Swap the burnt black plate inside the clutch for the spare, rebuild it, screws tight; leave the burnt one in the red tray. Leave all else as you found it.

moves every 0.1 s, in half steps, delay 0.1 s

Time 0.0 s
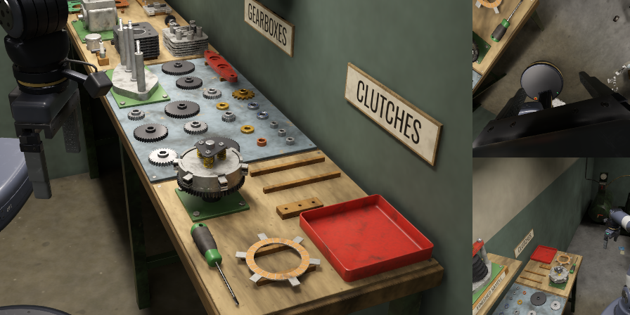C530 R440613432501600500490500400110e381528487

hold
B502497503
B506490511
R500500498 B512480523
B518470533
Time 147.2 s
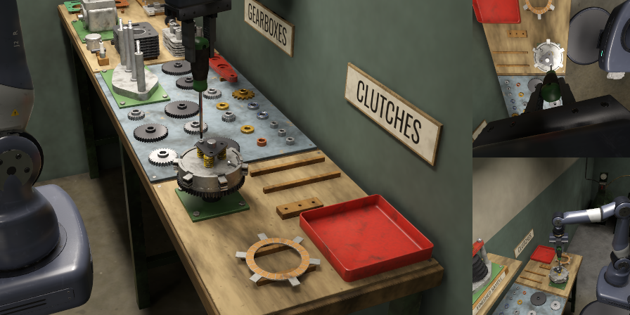C530 R484602513500600500416500446031e422527460

R496500499500608500500
R498500500500568500500
R500498498500524500500
hold
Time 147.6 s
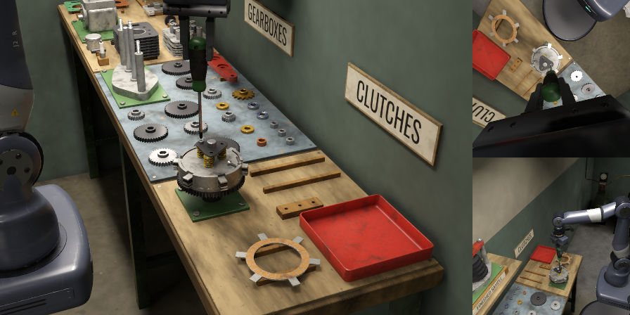C530 R484602513500600500401500515031e422527460

hold
R500500498500500500500
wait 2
R498498500
hold
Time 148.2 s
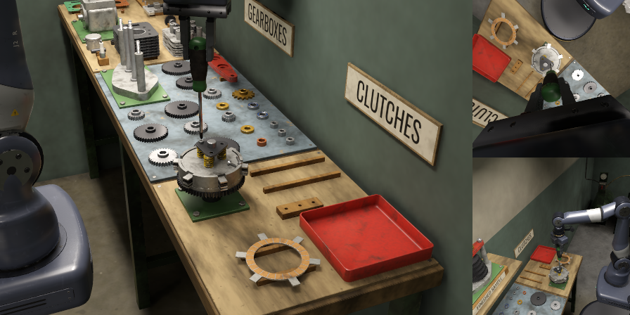C530 R484602513500600500401500517031e422527460

hold
R500500498
R500502498
R500508498500498500500
R498510498500488500500
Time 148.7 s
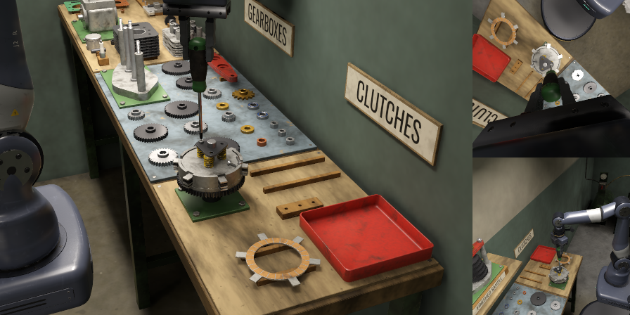C530 R484603514500600500401500516031e422527460

R500506498500450500500
R502502498500410500500
R502502498502390500500
R502502498502384502500
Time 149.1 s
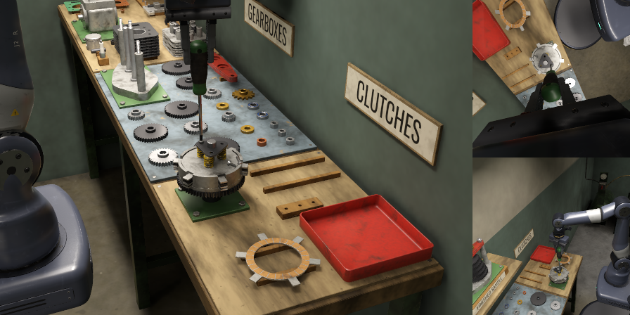C530 R484604514500600500402500480031e422527460

R504502499500380502500
R504502499500382500500
R502502500502382500500
R502502500502388502500
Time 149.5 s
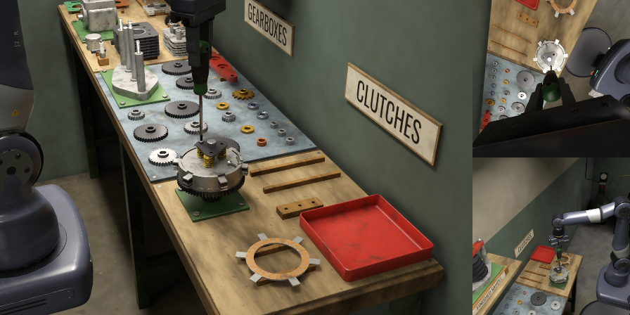C530 R485604514500600500463500407031e422527460

R502502500500414502500
R500502500500444500500
R500502500500458500500
R500502500500460500500
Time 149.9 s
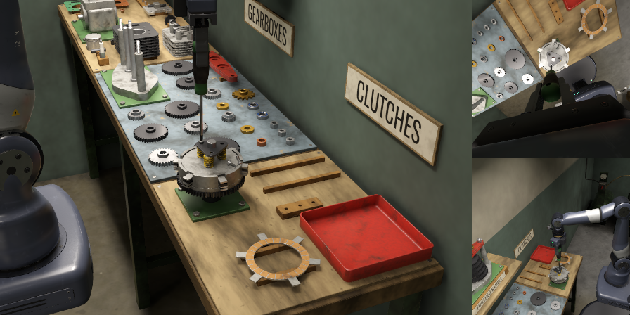C530 R485604514500600500520500402031e423527461

R500502498500462500500
R500502498500456500500
R500502500500428500500
R500502502500404502500
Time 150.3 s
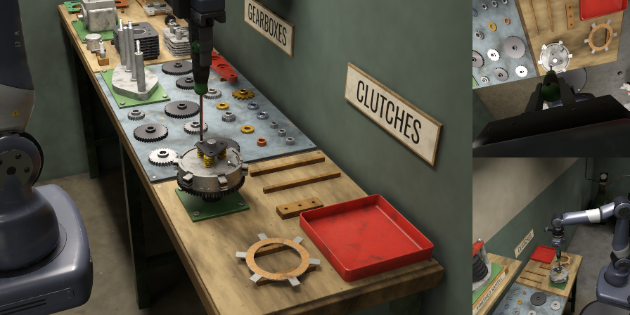C530 R485604514500600500552500415031e423527461

R500502500500418502500
R500502500500444500500
R498502500500458500500
R500502500500462500500
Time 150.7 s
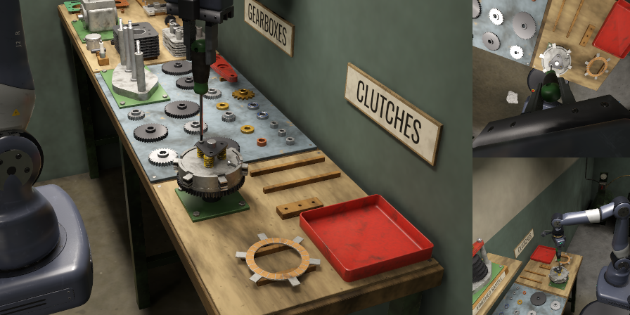C530 R485604515500600500589500454031e423527461

R500502498500462500500
R500502498500456500500
R498502500500428500500
R498502500500398500500
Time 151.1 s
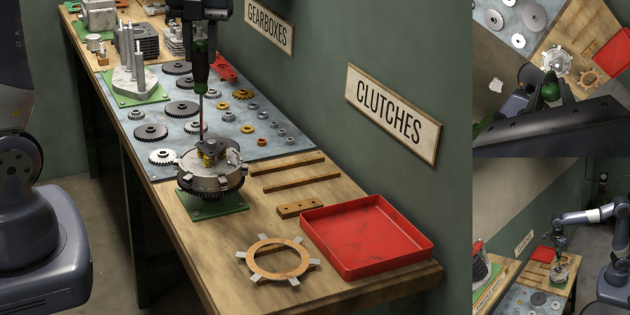C530 R485604515500600500599500487031e423527461

R498502500500386500500
R498502498500386500500
R498502498500414500500
R498502498500444500500
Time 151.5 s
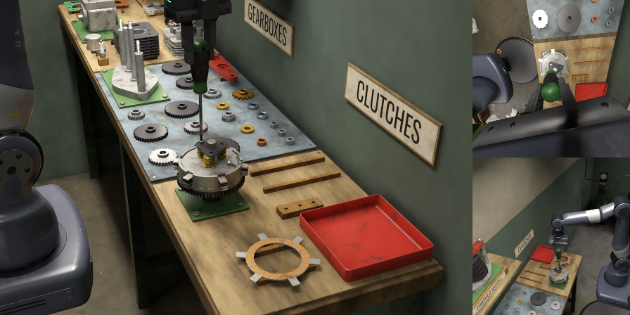C530 R484604515500600500578500563031e423527461

R498502498500458500500
R498502498500460500500
R500502498500462500500
R500502498500456500500
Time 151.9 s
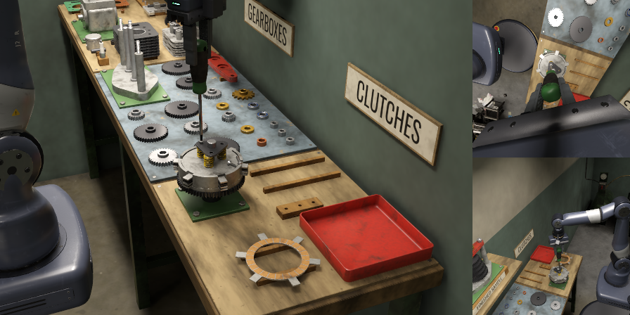C530 R484604515500600500556500583031e422527461

R499502496502428500500
R499502496502408500500
R499502496500436500500
R500502498500476500500
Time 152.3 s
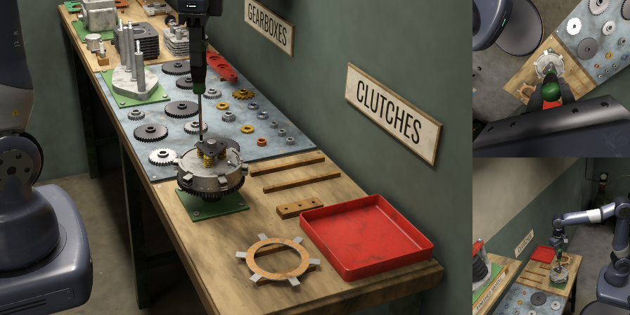C530 R483604515500600500502500600031e422527460

R500502498500496500500
hold
R500500498500500500505
R500494498
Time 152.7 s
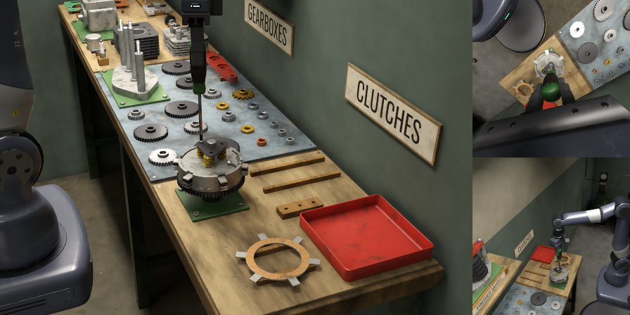C530 R483604515500600500497500600031e422527460

R501486496500504498500
R503476482500528498500
R506476463499554496500
R511488437497568493500
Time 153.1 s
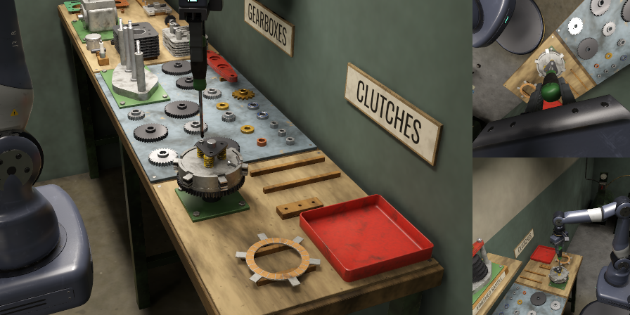C530 R484601513501600500506500600031e421527459

R513506415495574491500
R516524395492580486500
R520542384487582482500
R520562386479570478500
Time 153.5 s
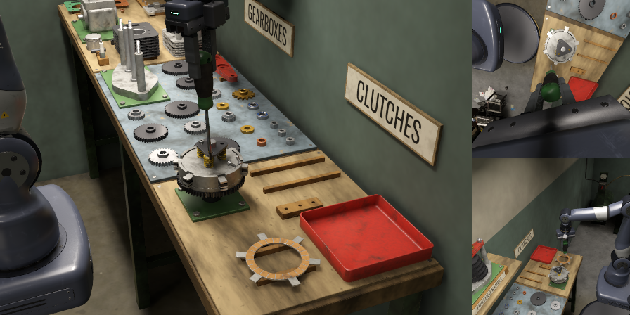C530 R487604493507600494564500577031e415526453

R518578396472554477500
R516592409465538478500
R514600417463526479500
R511600425463518481500
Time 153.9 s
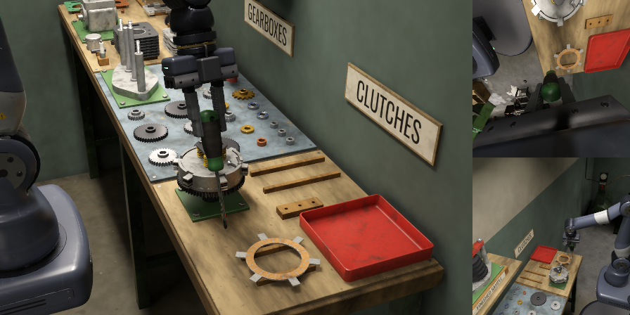C530 R491619473516595472587500549031e416526453

R510598433464514484500
R506584454476510488500
R502570476487506494500
R495552505504502501500
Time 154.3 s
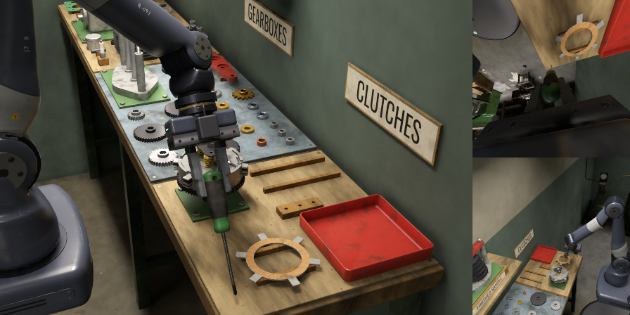C530 R493642459522582447593500537031e431529462

R487542530517500507500
R483540540525500510505
R486540536527500511500
R486540532527500511500
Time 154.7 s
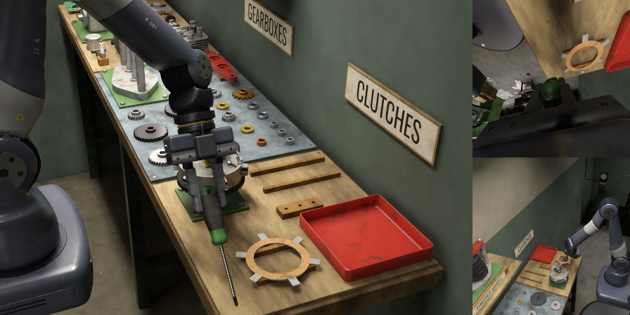C530 R491650464518587455593500537032e437531466

R487542528527500511500
R487542526525500510500
R490542523523500508500
R491542519521500508500
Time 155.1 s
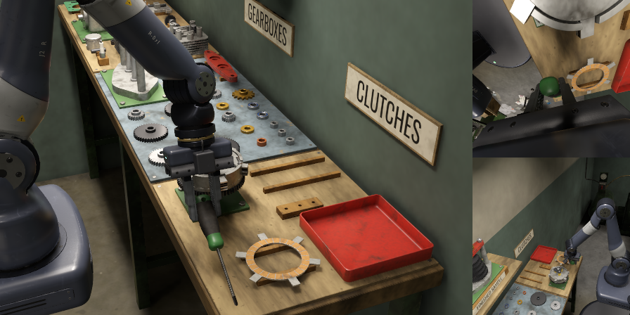C530 R488660471511596473593500537032e441533466

R491540517521500510500
R493536515519500507500
R496534511519500507500
R494534509517500507500
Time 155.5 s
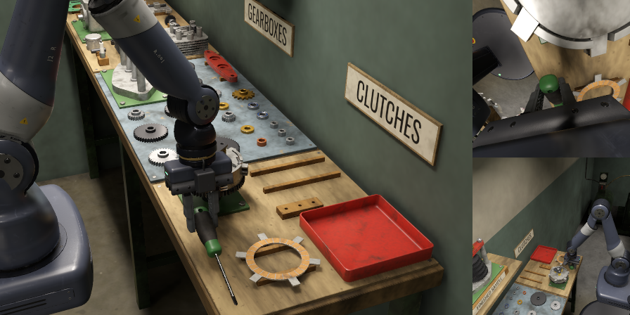C530 R487669475505599487593500537032e448536467

R497530508515500505500
R495526505515500505500
R497522504513500506500
R498514502
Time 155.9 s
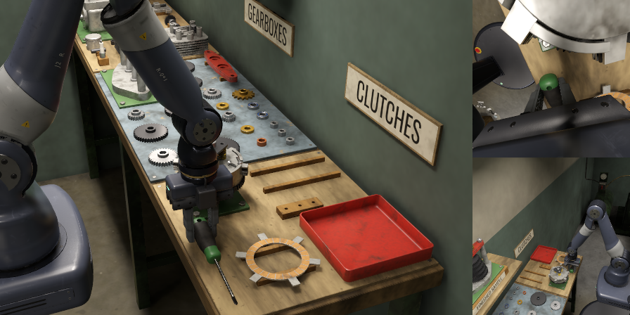C530 R486675476501600498593500537032e454539467

hold
hold
hold
R500500500500500500515
hold
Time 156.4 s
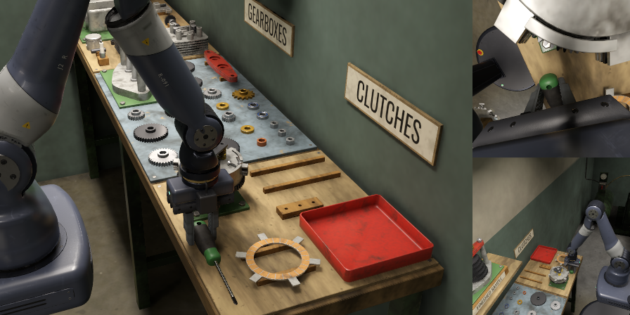C530 R486677477500600500593500537032e457540466

hold
hold
hold
hold
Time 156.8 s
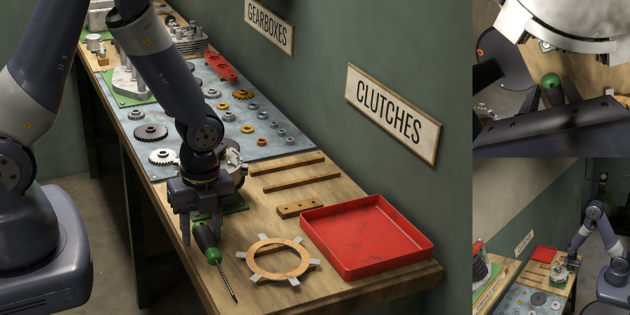C530 R486677477500600499593500537047e457540467

R498480498
R498460498
R498454500
R500456500
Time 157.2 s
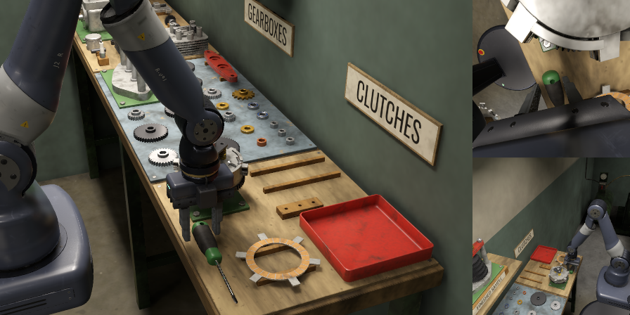C530 R486673477500600500593500537047e453538465

R502450500500496500500
R501438504500492500481
R502414514500486500500
R501396531500478500500
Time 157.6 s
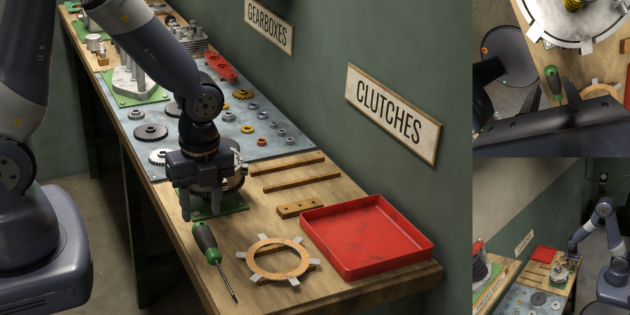C530 R486661477500600500592500539041e442532462

R503400553500468500500
R507416576502460500500
R508442597502456500500
R506468605500454500500
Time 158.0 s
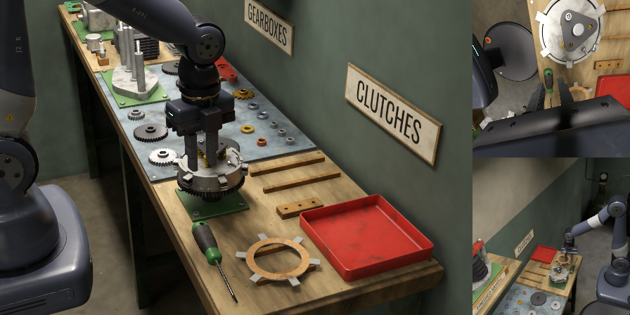C530 R487640488501600500581500559028e428528459

R506492594500456502500
R507508576502462502500
R506520550502472500500
R502526525502480500500
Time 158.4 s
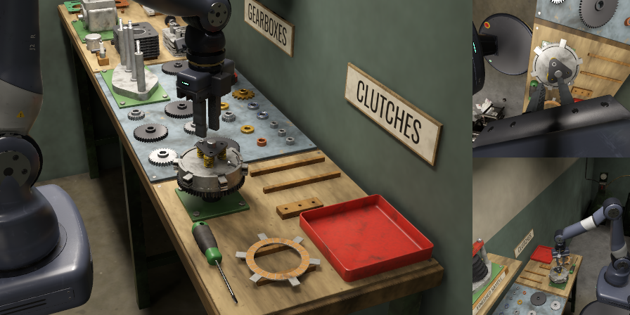C530 R488637509500600500558500582028e433530467

R499516506
R500506500
R500500498500500498500
hold
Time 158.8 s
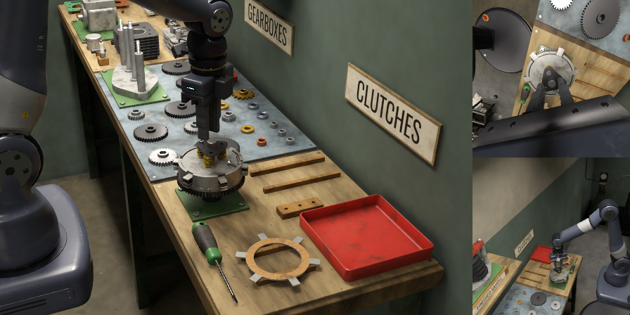C530 R488640512500600500550500587028e435532470

hold
hold
hold
R498518498
R498534498500498502500
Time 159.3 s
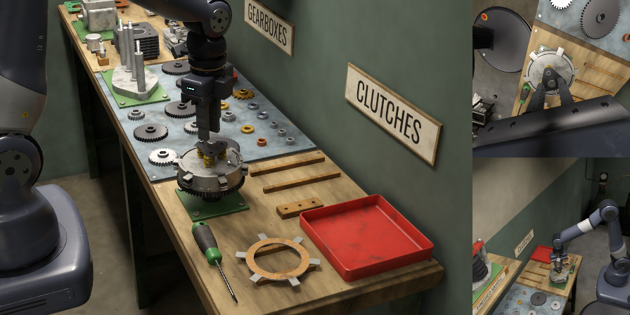C530 R488641512501600500550500587028e435531470

R498526498
hold
hold
R500498498500500500485
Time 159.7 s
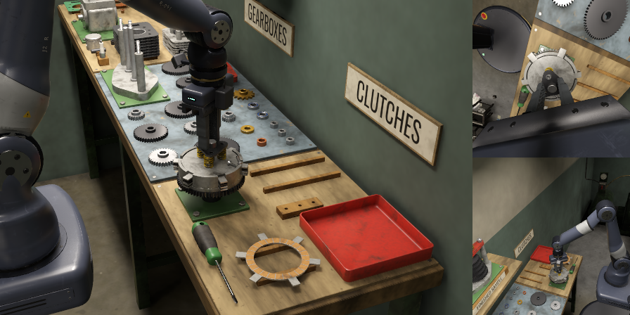C530 R488645512500600500549500587028e438533472

hold
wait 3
R498498498500500500494
hold
hold
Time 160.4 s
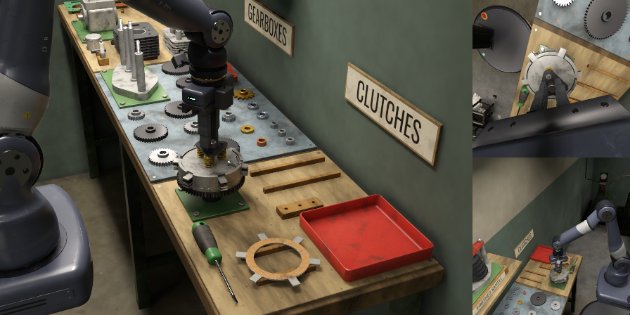C530 R488645512500600500549501587017e438533472

hold
R500496500
R500492500
R500488498
R500488498
R500492498
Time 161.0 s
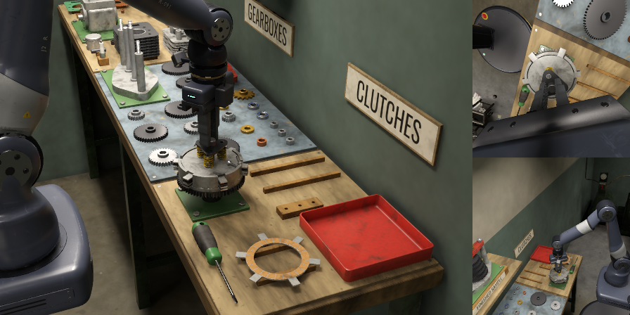C530 R488644512499600500549501587017e437532471

R498496500
hold
hold
R500484498
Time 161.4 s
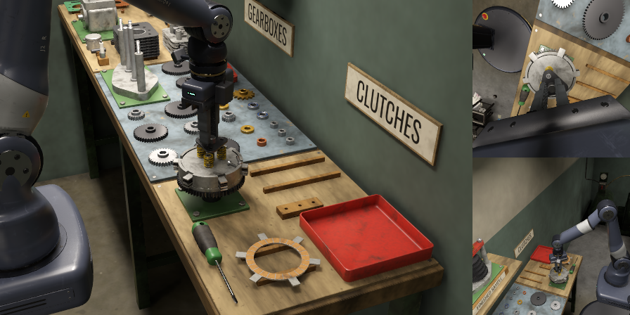C530 R488643512500600500549500587017e437532471

R500472498500504500500
R500474498500522500500
R500484498500546498500
R505486497500570498500
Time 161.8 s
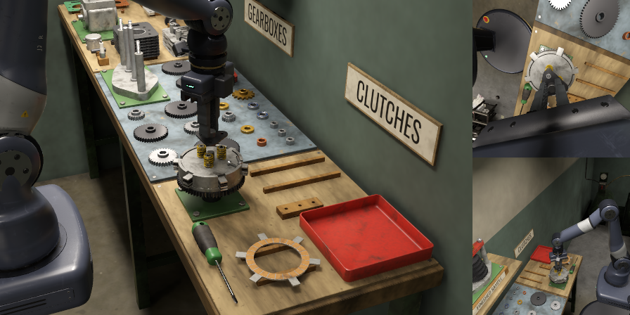C530 R488639512499600500555501584017e435531470

R511486494500588500500
R526490488500598500500
R540496482498600500500
R546498482498598500500
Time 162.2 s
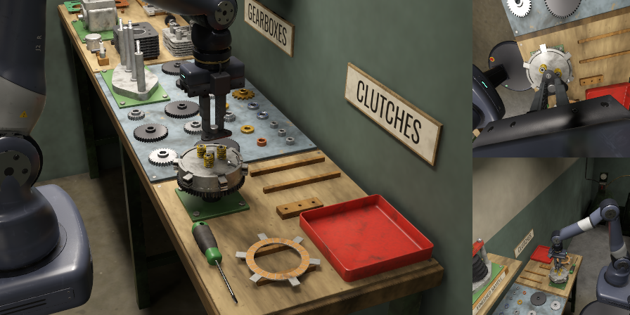C530 R491637511500600500593500536017e435531469

R548498480500598498500
R548498478500598498500
R550498478498600498500
R548500480498600500500
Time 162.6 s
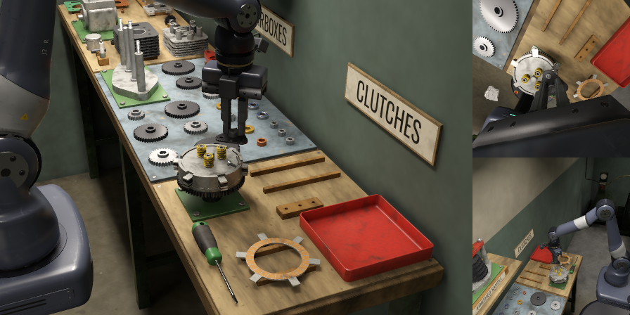C530 R502636507500600500593500463017e441533469

R548500480500598500500
R548500480500600498500
R548504480498600498500
R544518481498598498500
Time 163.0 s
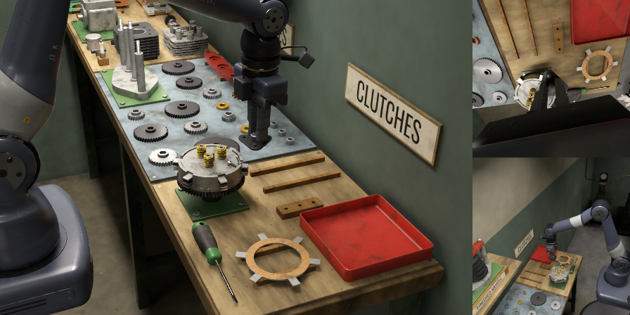C530 R513637502500600500542500409017e448536469

R542534483500598498500
R537562484500598498500
R531588485500594500500
R518598489500576500500
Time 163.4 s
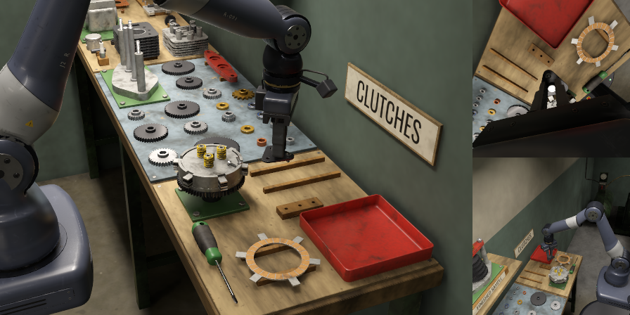C530 R522645499500600500469500405017e457541470

R507592495498556498500
R502570498498534498500
R500548498500516500500
R498538498502506500500
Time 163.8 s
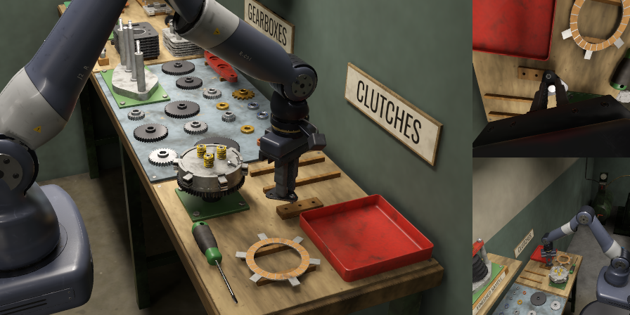C530 R525663498500600499432499426017e468550474

R498536498
R498522498
hold
R498500500
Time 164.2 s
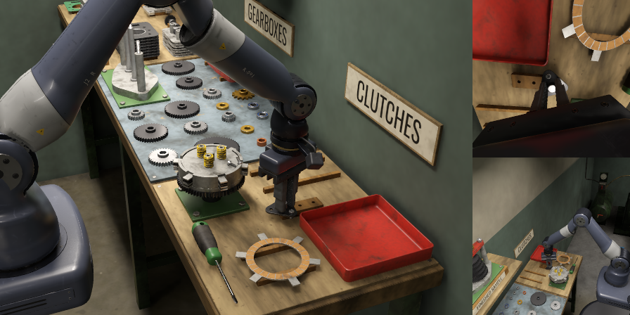C530 R525672497500600500429500430018e471553475

hold
R498498500
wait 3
R500498498500500500510
hold
hold
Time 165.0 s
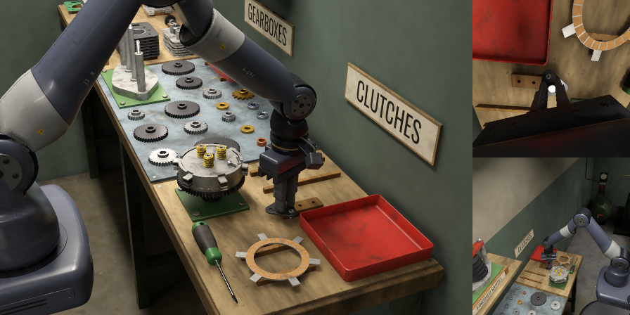C530 R525672497500600500429500430022e471553475

hold
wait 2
R498478500
R498456500
R496438501503500505500
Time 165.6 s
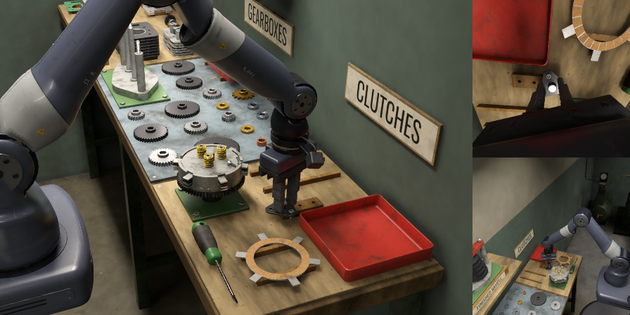C530 R525672497499600500429500430027e470553475

R491426503508502514485
R479408506518506525500
R459398515526510535500
R426428530537516547500
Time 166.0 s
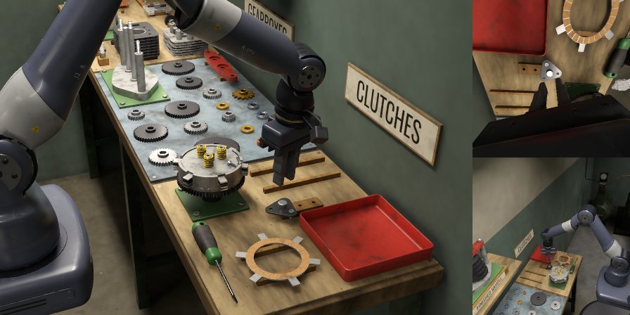C530 R523654498490599507428497431016e465547471

R404474540540522550500
R420504539532520540500
R448518530520512524500
R473516516
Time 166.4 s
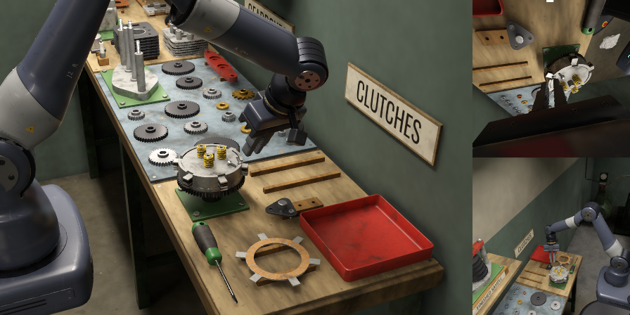C530 R507645506463586534421490439012e464545466

R491504505
R498500500
hold
hold
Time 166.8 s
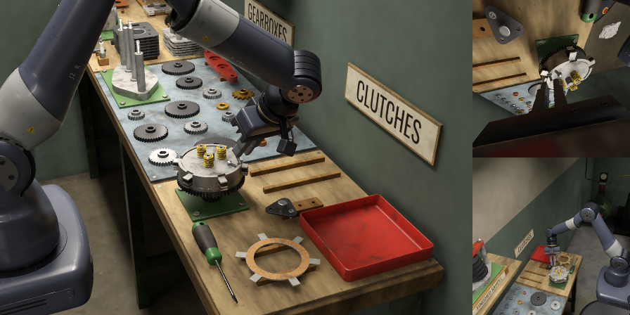C530 R504648508460583539420489440012e465546467

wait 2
R496508501504502501500
R491516505508502499500
R489516506
R491512507504500501500
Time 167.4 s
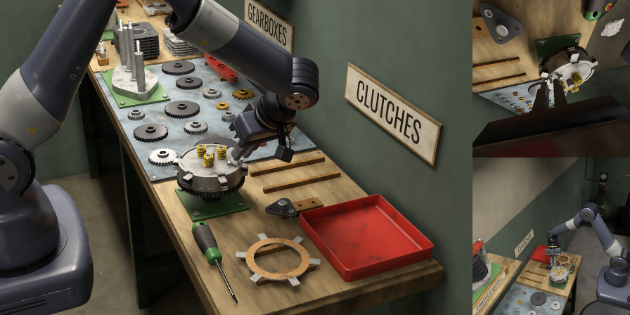C530 R503650509460582542420491441012e466546467

R495508503
R498502500
hold
R498498500500500500488
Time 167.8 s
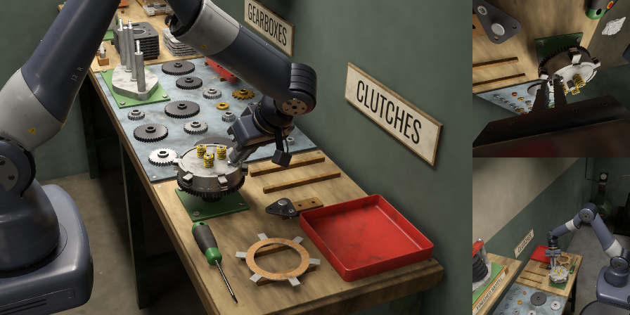C530 R502652510460581543420492441012e467547467

hold
hold
hold
hold
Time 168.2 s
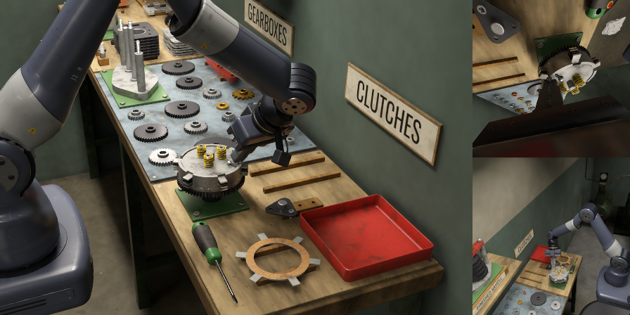C530 R502652510460581543420492441004e467547467

hold
R498482498
R501466496498502498500
R507468485490508490500
R515478470479514482500
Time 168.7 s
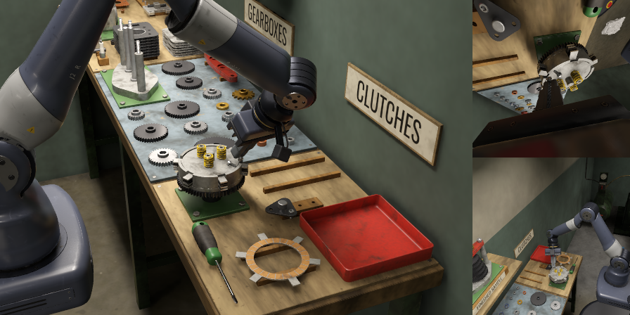C530 R502648509461581543420492441004e464545466

R525492448463516469500
R532508430448516461500
R533542427444516462500
R528576434451516467500
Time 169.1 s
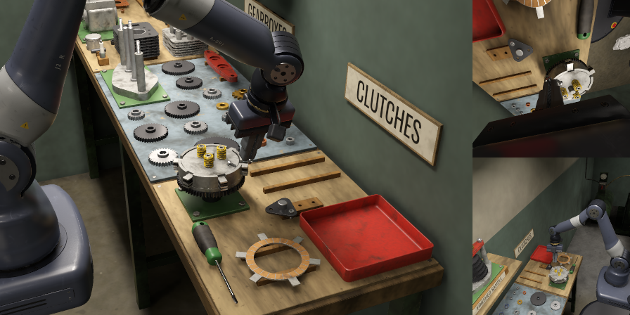C530 R507647499483596522412495453004e455538465

R518598456467512478500
R508600479482506487500
R501580492493502495500
R499556496
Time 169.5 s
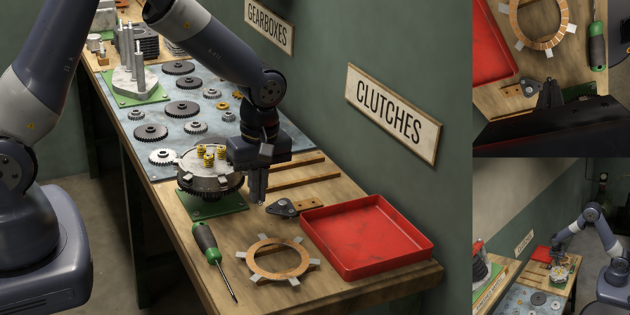C530 R512663490500600498408499462004e460543470

R498542498500502500500
R498534498
R498518500
hold
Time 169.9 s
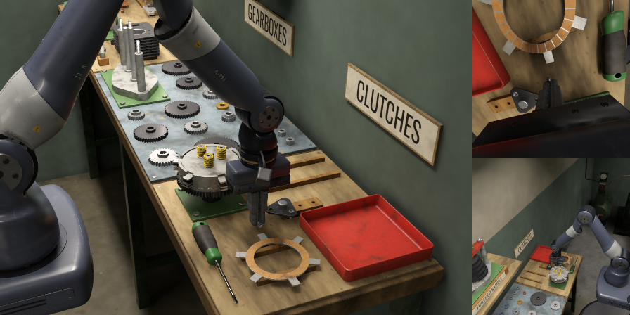C530 R512676489501600496407500463004e467549473

hold
hold
R500500498500500500515
hold
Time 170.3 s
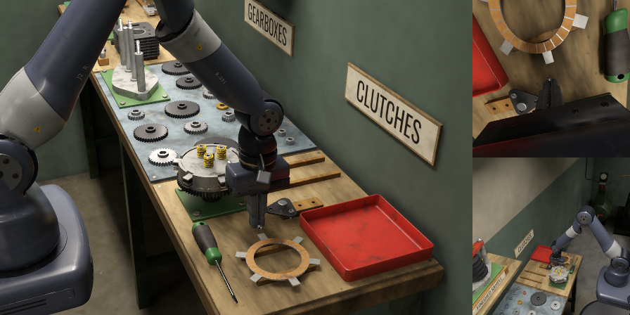C530 R512677489501600496407500463004e467549473

hold
hold
R498498500
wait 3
R500496498510500504500
